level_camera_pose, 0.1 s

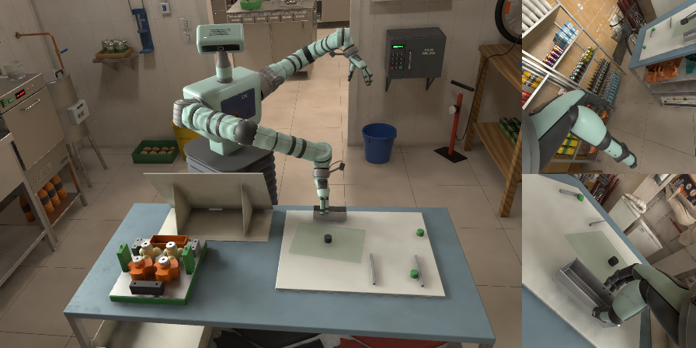R 154 953 1258, 0 100 0, -14 0 -99, 32, tips 13 17 104, 20 61 105, 5 61 105. L 373 674 1795, 0 100 0, -70 0 72, 81, tips 13 10 103, 18 -89 104, 3 -89 105. Base. Camera 1003, -5 53 85, 100 9 0
R538738565500600500486500401032t500500500i500500500m500500500 L593668699500600500430500572081t500500500i500500500m500500500 B500500500

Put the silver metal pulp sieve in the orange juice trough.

R539735565500600500486500401017t503527492i499486497m500487496
